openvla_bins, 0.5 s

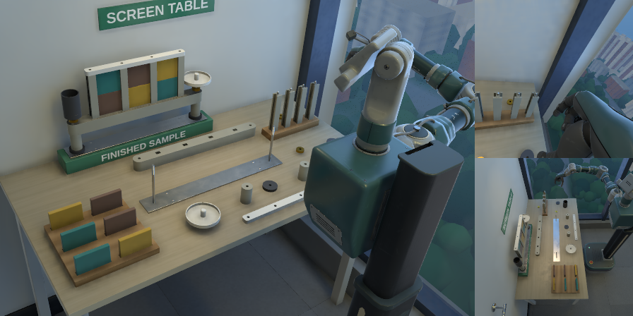R 374 -282 1781, -32 75 59, -1 -62 79, 42, tips 15 8 125, 16 86 125, 6 44 75, -10 40 66, -21 39 59. Base. Camera 1073, 7 -81 -58

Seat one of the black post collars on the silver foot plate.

128 198 188 124 144 156 112 128 128 128 128 128 128 128 128 128 128 128 128 128 128 128 128 128 128
